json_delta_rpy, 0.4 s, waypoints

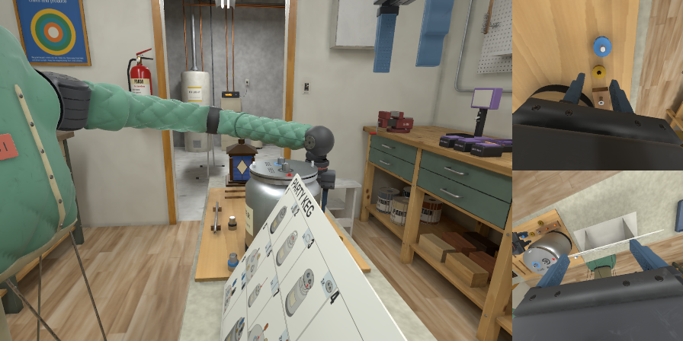R 766 -120 1223, 0 0 -100, 0 -100 0, 110. L 759 330 835, -1 0 -100, 97 -23 -1, 46. Base. Camera 598 -499 1189, -2 96 -27, 100 2 1

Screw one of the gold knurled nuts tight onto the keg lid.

{"right": {"position": {"x": 0.0, "y": -0.2, "z": -0.1}, "rotation": {"roll": 0.1, "pitch": -0.1, "yaw": 0.0}}, "left": {"position": {"x": 2.3, "y": -0.7, "z": -48.3}, "rotation": {"roll": 0.1, "pitch": 0.0, "yaw": 0.0}}, "base": {"forward": 0.1, "left": 0.0, "turn_left": 0.0}}
